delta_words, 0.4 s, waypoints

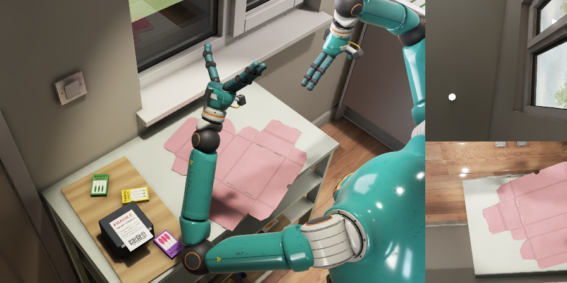R 363 877 1049, 0 100 0, -75 0 -66, 126, tips 0 -102 126, 12 102 129, -12 102 129. L 66 684 900, 27 -81 53, -56 31 77, 126, tips 0 102 125, 12 -103 129, -12 -103 129. Base. Camera 1242, 2 75 66, 100 -2 0

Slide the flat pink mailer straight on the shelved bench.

R right 0t500500500i500500500m500500500 L left 19 down 47 away 61 tipnear 22 ccw 4 tipright 10t500500500i500501500m500501500 B500500500
